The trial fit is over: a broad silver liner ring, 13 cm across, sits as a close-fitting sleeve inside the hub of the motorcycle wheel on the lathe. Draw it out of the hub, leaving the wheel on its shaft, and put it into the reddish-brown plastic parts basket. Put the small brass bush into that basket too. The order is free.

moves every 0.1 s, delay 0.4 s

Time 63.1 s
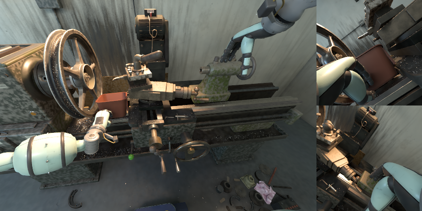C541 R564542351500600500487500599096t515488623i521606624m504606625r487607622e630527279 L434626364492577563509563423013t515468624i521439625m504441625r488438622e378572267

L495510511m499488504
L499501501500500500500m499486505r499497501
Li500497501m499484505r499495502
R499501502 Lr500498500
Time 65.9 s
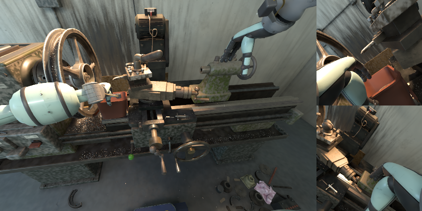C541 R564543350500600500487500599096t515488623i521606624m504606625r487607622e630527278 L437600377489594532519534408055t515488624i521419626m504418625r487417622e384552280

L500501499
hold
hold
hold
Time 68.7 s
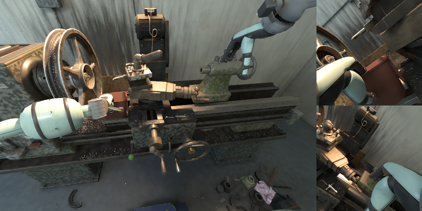C541 R564543350500600500487500599096t515488623i521606624m504606625r487607622e630527278 L437614372488594533520535408018t515470624i521438625m504437625r487437622e384559279

Lm500505500r500506500
Lm500505500r500506500
Lm500505500
Lm500505500r500501499
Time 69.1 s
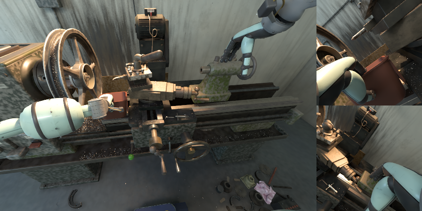C541 R564543350500600500487500599096t515488623i521606624m504606625r487607622e630527278 L437614372488594533520535408012t515467624i521439626m504441625r487443622e384559279

Lt501495499i500503499m500501499
Lt501486496i499508498m500502498r501501499
Lt502479493i499512496m500504497r501504498
L500499498t502481493i499510496m500505497
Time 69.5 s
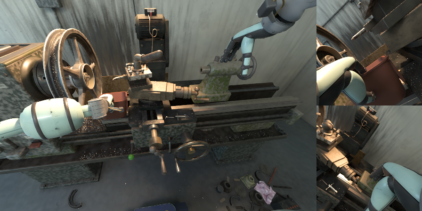C541 R564543350500600500487500599096t515488623i521606624m504606625r487607622e630527278 L437614372488594533520535408013t515470624i521437625m504447626r487446623e384559279

Li500507498m501506497
Li500504499
Lt502483494i500505499m501506497
Lm500507497
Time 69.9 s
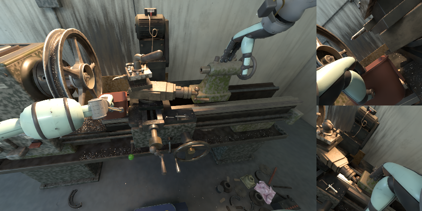C541 R564543350500600500487500599096t515488623i521606624m504606625r487607622e630527278 L437614372488594532520534408002t515463623i520445623m504447624r488446622e384559279

Lt502482493
hold
hold
hold
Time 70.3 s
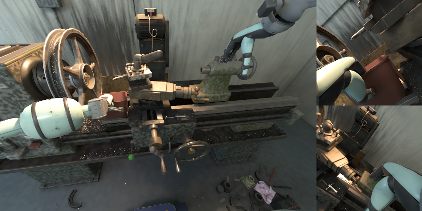C541 R564543350500600500487500599096t515488623i521606624m504606625r487607622e630527278 L437614372488594532520534408002t516463623i521445623m505447624r488446622e384559279

hold
L500497499
hold
hold
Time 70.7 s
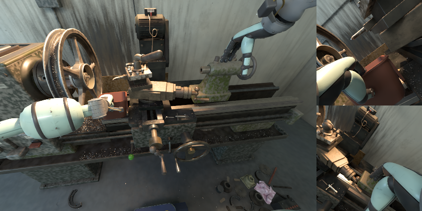C541 R564543350500600500487500599096t515488623i521606624m504606625r487607622e630527278 L437614372488594532520534408002t516463623i520445623m504448625r488446622e384559279

hold
L500497497503500500500
L501497496504500501500
L501498494506500501500
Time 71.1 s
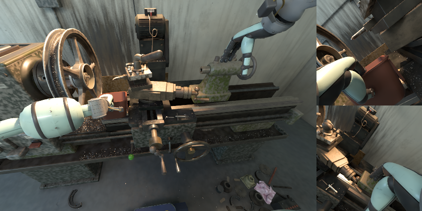C541 R564543350500600500487500599096t515488623i521606624m504606625r487607622e630527278 L437614372488594532520534408002t516463623i520445623m504448625r488446622e384559279

L502498493507500501500
L501498493507500501500
L501498493507500501500
L500498496506500501500
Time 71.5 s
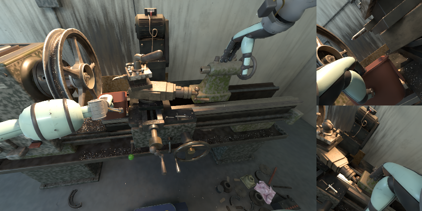C541 R564543350500600500487500599096t515488623i521606624m504606625r487607622e630527278 L437614371488593535520537409002t516464623i521444624m504448625r488447622e384560277

L499498500504501501500
L498498503503502500500
L498498503502502500500
L498499503502502500500
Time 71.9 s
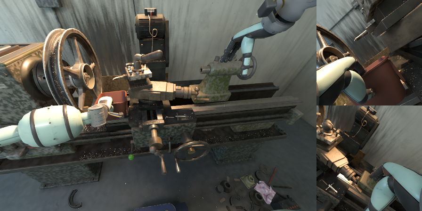C541 R564543350500600500487500599096t515488623i521606624m504606625r487607622e630527278 L437614370487590542519544412003t516464623i521444624m504448625r488447621e383563276

L498498503502502500500
L498498503502502500500
L498498504502502500500
L498498504502502499500
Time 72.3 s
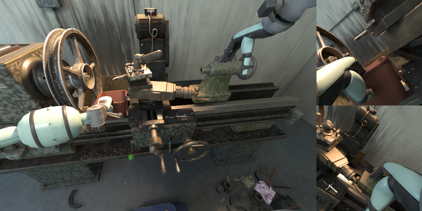C541 R564543350500600500487500599096t515488623i521606624m504606625r487607622e630527278 L437615371488590543517544412003t516464623i521444624m504448625r488447621e383563275

L499498503502502499500
L498498503502502500500
L498498503502502500500
L498498503502502500500e505500505
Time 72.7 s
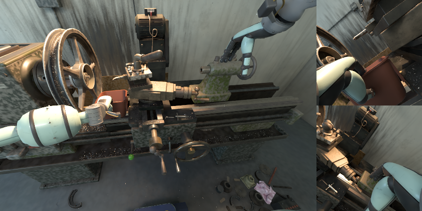C541 R564543350500600500487500599096t515488623i521606624m504606625r487607622e630527278 L436616374490590543515544411003t516464623i521444624m504448625r488447621e382562275

L499498503503502500500e506500506
L499498502
hold
hold
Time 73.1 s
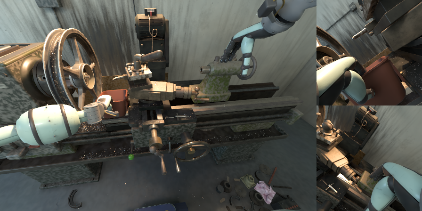C541 R564543350500600500487500599096t515488623i521606624m504606625r487607622e630527278 L435616376493590543512544411003t516464623i521444624m504448625r488447621e382562275

L501496498502500500500
hold
Lt501481493i500505499
hold
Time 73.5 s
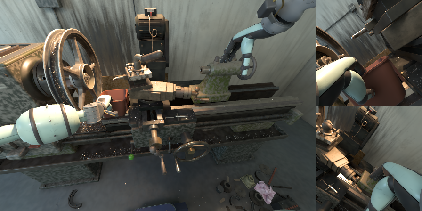C541 R564543350500600500487500599096t515488623i521606624m504606625r487607622e630527278 L434617377493590544511544411003t516464623i521444624m504448624r488447621e382562275

hold
L501496498
hold
hold
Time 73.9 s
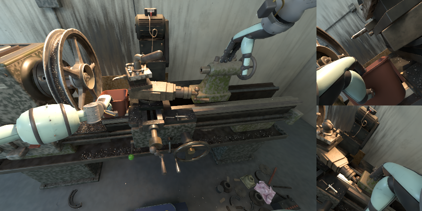C541 R564543350500600500487500599096t515488623i521606624m504606625r487607622e630527278 L434617378493590544511544411003t515464623i521443624m504448624r488447621e382562275

L500496497
hold
hold
L500497500500500500500
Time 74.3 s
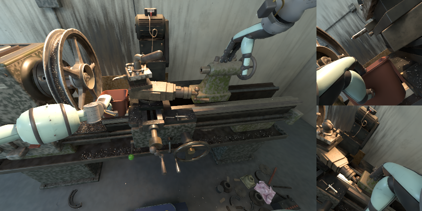C541 R564543350500600500487500599096t515488623i521606624m504606625r487607622e630527278 L435617378493590544511544411004t515464623i521443624m504448624r488447621e382562275

L500498501499500500500
L500498502499500500500
L500498501499500500500
L500498501499500500500
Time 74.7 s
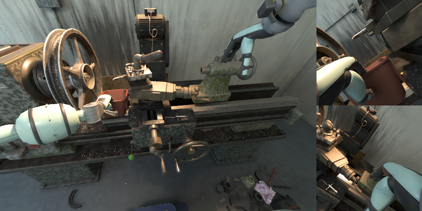C541 R564543350500600500487500599096t515488623i521606624m504606625r487607622e630527278 L434617378494590543511543410004t515464623i521443624m504448624r488447621e382561275

L499498501499500500500
L499498500499500500500
L500499500t502485495i500505499m500505498r500502499
L500499499501500500500t500495498i500502499m500502499r500501500
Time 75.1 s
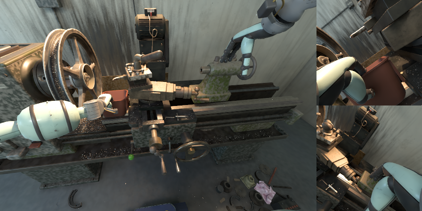C541 R564543350500600500487500599096t515488623i521606624m504606625r487607622e630527278 L434617379494592539512539409003t515464623i521443624m504448625r488447621e383560277

Lt500501500i500499500m500499500r500499500
hold
L501499498i500499500m500499500r500499500
Lt500501500i500499500m500499500r500499500
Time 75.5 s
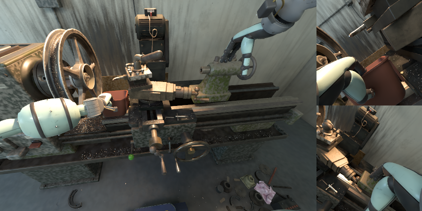C541 R564543350500600500487500599096t515488623i521606624m504606625r487607622e630527278 L434617380495593536512537408004t515464623i521443625m504448625r487447622e383559278

Lt500503500i500497500m500497500r500497500
Lt500507500i500492500m500491500r500492500
Lt500512500i500487500m500485500r500487500
Lt500512500i500487500m500485500
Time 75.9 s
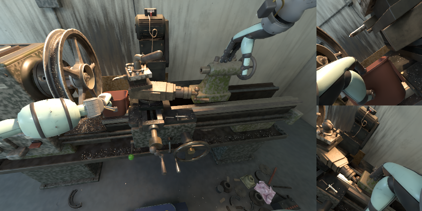C541 R564543350500600500487500599096t515488623i521606624m504606625r487607622e630527278 L434617380494593537512537408008t515466623i521440625m504446625r487445622e383560278

Lt500511501i500489501m500486501r500490500
Lt500510501i500490501m500488501r500489500
Lm500491500r500489500
Lt500503500i500498500r500492500
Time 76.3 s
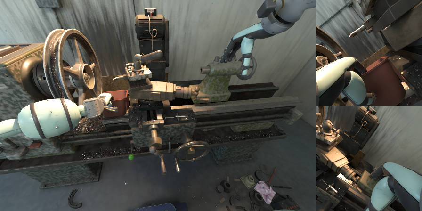C541 R564543350500600500487500599096t515488623i521606624m504606625r487607622e630527278 L434617380494593537512538408032t515477624i521428625m504432625r487433622e383560277

Lt500501500
hold
hold
hold
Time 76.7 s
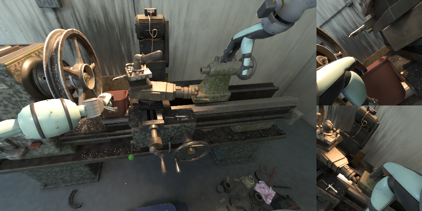C541 R564543350500600500487500599096t515488623i521606624m504606625r487607622e630527278 L434617380494593537512538408052t515486624i521419626m504420625r487421622e383560277

hold
hold
L500500498
L500501498
L500501499
L500500499
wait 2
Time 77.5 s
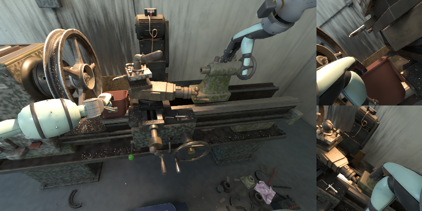C541 R564543350500600500487500599096t515488623i521606624m504606625r487607622e630527278 L434617380494593537512538408053t515487624i521419626m504419625r487419622e383560277

L499491497t500502500i500498500m500498500r500497500
L498481496t500506500i500495500m500494500r500494500
L497472495t500509500i500491500m500491500r500491500
L496468492t500511500i500490500m500490500r500490500e497484501
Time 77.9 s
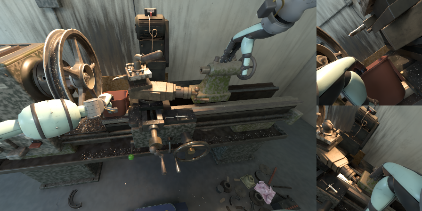C541 R564543350500600500487500599096t515488623i521606624m504606625r487607622e630527278 L434618380494593537512538408053t515487624i521419626m504419625r487419622e383560277

L496464490t500511500i500489500m500490500r500489500e496481500
L496463488t500511500i500490500m500489500r500489500e496482499
L497462487t500510499i500490499m500489500r500489500e496483498
L496462487t500507499i500493499m500492500
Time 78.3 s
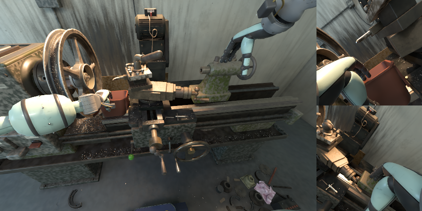C541 R564543350500600500487500599096t515488623i521606624m504606625r487607622e630527278 L433607378494593538512538408070t515496625i521410626m504410625r487410622e380555276

L496462487
L497463487
L497466488
Re495500508 L498472490e500487500
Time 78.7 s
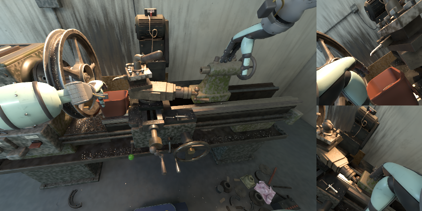C541 R564543350500600500487500599096t515488623i521606624m504606625r487607622e630527278 L431591373494592538512538408096t515509624i521397625m504397626r487396622e376546272

L498484494
hold
hold
hold
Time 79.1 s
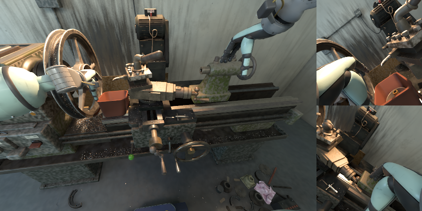C541 R564543350500600500487500599096t515488623i521606624m504606625r487607622e630527278 L429577369494593538512538408096t515510624i521396625m504396626r487396622e373540268

hold
hold
hold
hold
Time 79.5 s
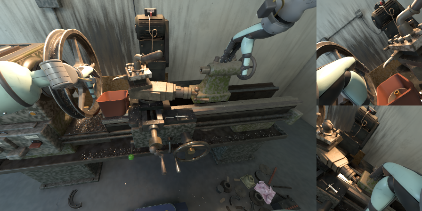C541 R564543350500600500487500599096t515488623i521606624m504606625r487607622e630527278 L429576369494593537512538408096t515510624i521396625m504396626r487396622e373539268

hold
hold
hold
hold
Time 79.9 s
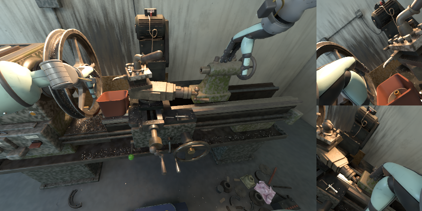C541 R564543350500600500487500599096t515488623i521606624m504606625r487607622e630527278 L429576369494593537512538408096t515510624i521396625m504396626r487396622e373539268

hold
hold
hold
hold
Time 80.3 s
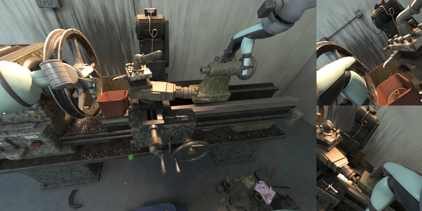C541 R564543350500600500487500599096t515488623i521606624m504606625r487607622e630527278 L429576369494593537512538408096t515510624i521396625m504396626r487396622e373539268

done
